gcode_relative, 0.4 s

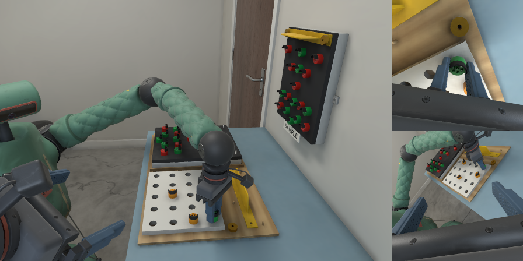R 493 -568 310, 43 81 -40, 73 -57 -37, 110. L 727 -316 43, 0 0 -100, -64 -76 0, 26. Base. Camera 617 -887 561, 9 91 -41, 99 -10 1

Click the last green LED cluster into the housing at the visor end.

T1 G91 G1 X-0.3 Y-0.3 Z0.0
T2 G91 G1 X5.0 Y30.9 Z64.9 A0.1 B0.1 C5.5 S14.2
